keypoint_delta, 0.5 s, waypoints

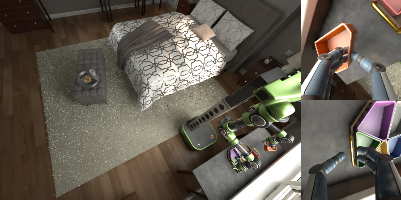R 983 1334 32, 23 97 11, 86 -26 44, 26, tips 0 -22 145, 12 22 146, -12 21 147. L 1391 1302 226, 32 93 -19, -83 37 42, 0, tips 0 7 143, 12 -7 146, -12 -8 146. Base. Camera 2152, 8 87 48, 100 -9 0

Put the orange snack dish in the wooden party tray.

R500500500497501498504499502t500500500i500499500m500500500 L443502529473498469459493445t500474483i500527484m500527484 B500500500
